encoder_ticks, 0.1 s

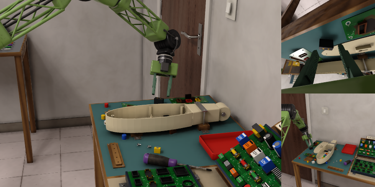R joints -19 59 71 -26 77 131, 948 191 838, -23 -53 -81, 97 -22 -13, 50. Torso joints 594. Base. Camera 583 -1248 1414, 18 92 -36, 98 -19 0
1836,2715,2856,1752,2927,3543,50,594,0,0,2048

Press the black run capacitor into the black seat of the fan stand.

1848,2670,2940,1767,2771,3340,31,593,0,0,2048
